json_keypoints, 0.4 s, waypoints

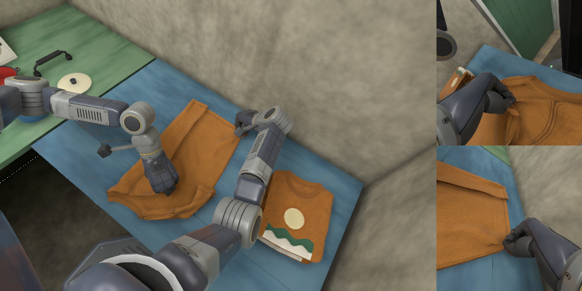R 657 -107 799, 1 0 -100, 54 84 1, 0, tips 15 46 124, 22 51 126, 3 53 126, -13 47 121, -28 49 110. L 313 -15 828, 2 3 -100, 45 89 3, 0, tips 12 -45 123, 21 -45 124, 1 -50 127, -13 -47 121, -28 -49 109. Base. Camera 133 -249 1531, 50 21 -84, 53 -84 11
{"right": {"points": [656.1, -107.6, 919.5, 651.4, -115.4, 799.4, 662.2, -98.6, 799.6], "thumb": [14.9, 46.4, 123.7], "index": [22.5, 50.7, 125.6], "middle": [2.7, 52.8, 126.3], "ring": [-12.6, 47.1, 121.4], "little": [-27.8, 48.9, 109.5]}, "left": {"points": [311.6, -19.1, 947.5, 318.0, -6.4, 827.9, 309.0, -24.3, 827.2], "thumb": [11.8, -45.4, 122.6], "index": [20.9, -45.0, 123.8], "middle": [1.3, -50.3, 126.7], "ring": [-12.8, -47.3, 121.2], "little": [-27.8, -48.7, 109.5]}, "base": [0.0, 0.0, 0.000]}

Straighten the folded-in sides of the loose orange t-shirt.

{"right": {"points": [655.9, -107.9, 919.8, 651.2, -115.7, 799.8, 662.0, -98.9, 799.9], "thumb": [19.3, 78.1, 105.0], "index": [18.6, 31.9, 116.3], "middle": [4.7, 40.7, 120.5], "ring": [-12.6, 47.2, 121.1], "little": [-27.7, 48.9, 109.5]}, "left": {"points": [313.9, -22.2, 924.7, 320.4, -9.5, 805.2, 310.9, -27.2, 804.4], "thumb": [19.3, -74.6, 106.4], "index": [18.6, -28.6, 115.4], "middle": [5.0, -37.7, 120.1], "ring": [-12.7, -47.2, 121.2], "little": [-27.8, -48.6, 109.5]}, "base": [-0.5, 0.1, 0.000]}
